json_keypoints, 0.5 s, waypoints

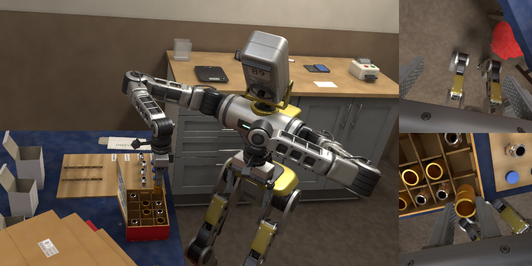R 368 -195 132, 0 0 -100, -69 -72 0, 28. L 376 147 263, 0 0 -100, 0 -100 0, 110. Base. Camera 1248 521 995, -72 -47 -50, -59 80 11
{"right": {"points": [368.1, -195.3, 251.7, 384.5, -178.0, 131.6, 351.3, -212.9, 131.7]}, "left": {"points": [375.8, 147.3, 383.1, 376.0, 82.4, 263.0, 375.8, 212.4, 263.1]}, "base": [0.0, 0.0, 0.000]}

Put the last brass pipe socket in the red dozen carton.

{"right": {"points": [368.0, -194.0, 204.8, 375.0, -186.9, 84.8, 361.1, -201.5, 84.8]}, "left": {"points": [375.9, 147.5, 383.0, 376.0, 82.5, 263.1, 375.8, 212.5, 263.0]}, "base": [-0.2, 0.0, 0.000]}
